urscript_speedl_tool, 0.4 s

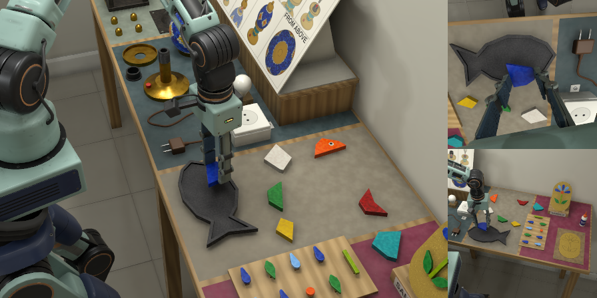R -14 896 892, 1 100 0, -51 0 86, 48. Camera 959, 0 69 72, 100 0 0

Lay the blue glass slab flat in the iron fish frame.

speedl(in_tool([0.004, 0.003, 0.005, -0.01, 0.01, 0.06]), a=5)
rq_move(185)
